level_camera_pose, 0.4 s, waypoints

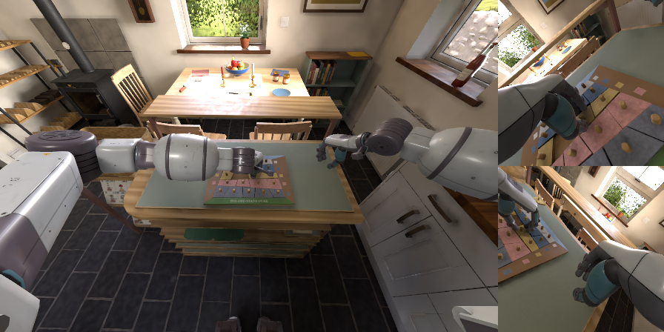R 331 518 483, -1 100 5, -42 -5 90, 26, tips 21 35 153, 33 81 154, 9 82 155. L 28 613 496, -1 100 7, -26 7 -96, 19, tips 21 -40 152, 34 -80 155, 9 -78 153. Base. Head 0 49. Camera 663, 0 75 66, 100 0 0
R583629371499600505458495590026t500500500i500500500m500500500 L507653374499600507474507404019t500500500i500500500m500500500 B500500500 E500500

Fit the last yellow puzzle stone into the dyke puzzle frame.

R583629371499600505458495590027 L504647375499600507474507404030t500507501i500499500m500497501 E500499
